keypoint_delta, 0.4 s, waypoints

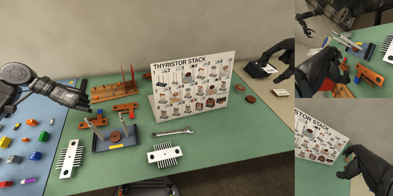R 404 246 305, 0 100 1, 0 -1 100, 63, tips 15 8 125, 23 86 125, 7 86 125, -10 40 66, -21 39 60. L -265 419 264, 24 96 17, -91 16 38, 30, tips 16 -16 107, 16 -78 108, 6 -43 74, -10 -40 66, -21 -39 59. Base. Head 0 48. Camera 561, 0 79 62, 100 0 0

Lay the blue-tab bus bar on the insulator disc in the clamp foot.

R500500500500500500500500500t500500500i500499500m500499500r500500500l500500500 L493518504523497509501502464t500500500i500500500m500500500r500500500l501500500 B500500500 E501500
